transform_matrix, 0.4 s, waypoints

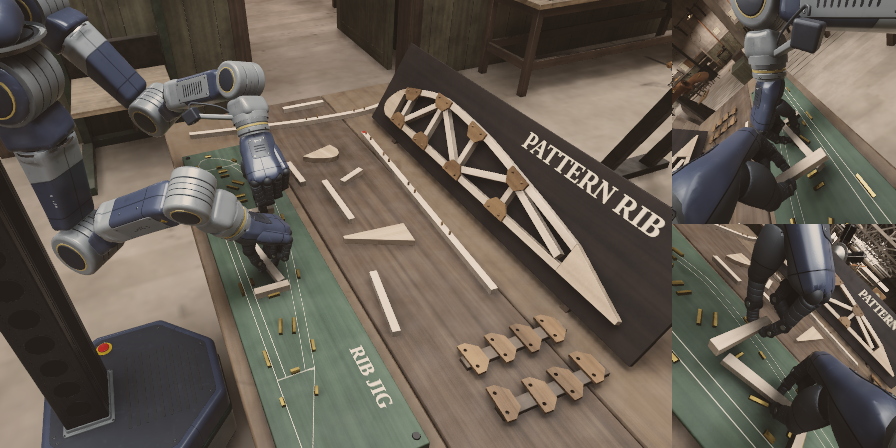R 379 -340 38, 0 0 -100, 97 26 0, 3, tips 18 35 125, 18 60 126, 7 46 62, -10 43 56, -22 42 51. L 399 -240 89, 0 0 -100, 0 100 0, 2, tips 16 -35 124, 16 -59 125, 7 -45 63, -10 -43 56, -22 -42 51. Base. Camera 258 -1011 659, 28 73 -62, 93 -37 -2
right matrix: -0.258 0.966 0.001 0.379 0.966 0.258 -0.002 -0.340 -0.003 0.001 -1.000 0.038; gripper: 0.003; thumb: 0.018 0.035 0.125; index: 0.018 0.060 0.126; middle: 0.007 0.046 0.062; ring: -0.010 0.043 0.056; little: -0.022 0.042 0.051
left matrix: -1.000 0.003 0.000 0.399 0.003 1.000 -0.001 -0.240 0.000 -0.001 -1.000 0.089; gripper: 0.002; thumb: 0.016 -0.035 0.124; index: 0.016 -0.059 0.125; middle: 0.007 -0.045 0.063; ring: -0.010 -0.043 0.056; little: -0.022 -0.042 0.051
base: 0.000 0.000 0.000

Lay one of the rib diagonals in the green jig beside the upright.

right matrix: -0.258 0.966 0.001 0.380 0.966 0.258 -0.002 -0.340 -0.002 0.001 -1.000 0.035; gripper: 0.010; thumb: 0.018 0.031 0.125; index: 0.018 0.065 0.126; little: -0.022 0.042 0.050
left matrix: -1.000 0.002 -0.001 0.400 0.002 1.000 -0.001 -0.240 0.001 -0.001 -1.000 0.089; gripper: 0.001; thumb: 0.017 -0.051 0.118; index: 0.019 -0.042 0.119; middle: 0.006 -0.045 0.062; little: -0.021 -0.041 0.051
